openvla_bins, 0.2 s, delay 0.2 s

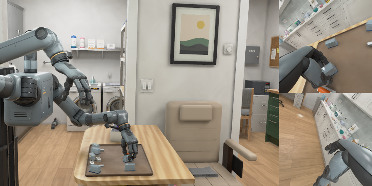R -226 22 1056, -3 99 14, 86 9 -51, 96, tips 17 -13 122, 29 106 123, 6 107 125, -18 107 121. L -59 331 1558, -1 99 10, -59 -9 80, 34, tips 16 -22 123, 26 -72 125, 6 -72 124, -13 -40 67. Base. Camera 1424, 3 -99 -13

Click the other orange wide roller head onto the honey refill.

128 128 128 128 128 128 255 128 128 128 128 128 128 128 128 128 128 128 128 128 129 128 128 128 128 62 128 128 128 128 129 129 128 128 128 128 128 128 128 128 128
